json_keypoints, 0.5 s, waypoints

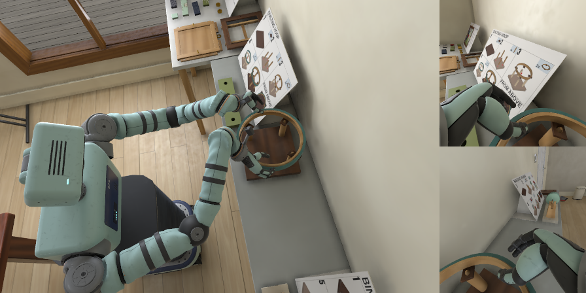R 647 49 1007, 72 22 -65, 10 -97 -21, 35, tips 13 16 105, 18 63 105, 4 63 105. L 672 288 998, 68 -30 -67, -23 -95 20, 21, tips 13 -16 104, 13 -62 105, 5 -36 62. Base. Camera 513 -273 1874, -3 44 -90, 98 -15 -10
{"right": {"points": [560.2, 22.9, 1085.2, 644.3, 75.7, 1012.5, 649.9, 22.5, 1000.9], "thumb": [12.6, 15.7, 104.5], "index": [18.0, 63.4, 105.3], "middle": [3.6, 62.5, 105.0]}, "left": {"points": [590.5, 324.2, 1077.9, 667.6, 268.6, 1001.8, 676.8, 307.6, 993.6], "thumb": [12.8, -15.6, 104.3], "index": [12.6, -61.8, 104.8], "middle": [5.4, -36.3, 62.0]}, "base": [0.0, 0.0, 0.000]}

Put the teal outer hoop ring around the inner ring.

{"right": {"points": [509.1, -24.8, 1116.3, 581.1, 49.6, 1049.7, 605.2, 0.3, 1043.5], "thumb": [12.8, 15.5, 104.5], "index": [18.1, 63.3, 105.4], "middle": [3.7, 62.7, 105.1]}, "left": {"points": [526.7, 319.6, 1117.8, 615.4, 274.3, 1047.7, 623.5, 314.8, 1044.1], "thumb": [13.1, -15.7, 104.3], "index": [12.5, -62.0, 104.9], "middle": [5.4, -37.0, 61.6]}, "base": [0.1, -0.1, 0.000]}
